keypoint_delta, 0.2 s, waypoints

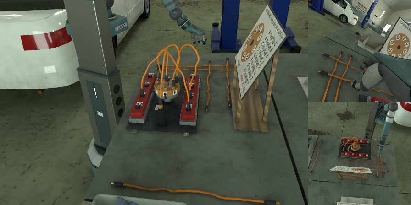R 227 632 1570, 15 98 11, 88 -9 -46, 17, tips 15 24 124, 15 68 125, 6 44 75. Base. Camera 1660, -4 55 84, 100 7 0

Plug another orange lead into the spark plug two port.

R527529453485504474496502476t500501501i500500500m500500500 B500500500
